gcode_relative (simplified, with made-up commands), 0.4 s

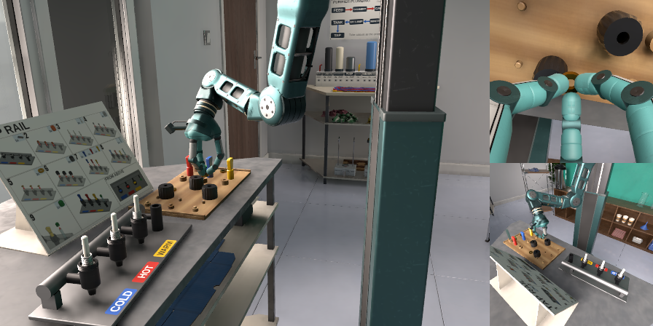R 368 -163 81, 0 0 -100, -41 -91 0, 8, tips 0 -12 151, 11 6 151, -11 6 151. Base. Camera 43 930 439, 18 -94 -29, -98 -18 -3

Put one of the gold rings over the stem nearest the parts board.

G91 G1 X14.1 Y87.7 Z26.2 A-0.3 B0.0 C-0.5 S0.5
M100 (thumb) 0.0 1.0 -0.1
M100 (index) -1.0 -1.0 0.0
M100 (middle) 1.0 -1.0 0.0
